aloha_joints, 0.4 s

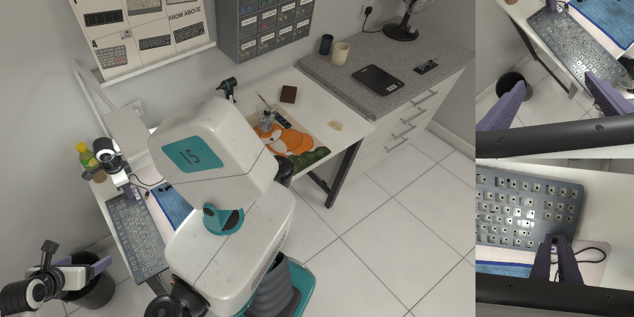R joints 92 4 -86 62 -91 96 -7, 532 -4 41, -1 -2 -100, 91 -41 0, 11. L joints 85 91 -59 130 115 -76 -12, 368 256 172, 33 -47 -82, -82 -57 0, 104. Torso joints 195. Base. Camera -165 268 1021, 36 -51 -78, -82 -57 -1
[1.489, 1.584, -1.030, 2.266, 2.013, -1.320, -0.216, 0.81, 1.598, 0.072, -1.502, 1.090, -1.582, 1.667, -0.129, 0.09, 0.195, 0.000, 0.000, 0.000]

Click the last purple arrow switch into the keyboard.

[1.489, 1.584, -1.030, 2.266, 2.013, -1.320, -0.216, 0.81, 1.591, 0.077, -1.506, 1.101, -1.586, 1.661, -0.123, 0.00, 0.195, 0.000, 0.000, 0.000]
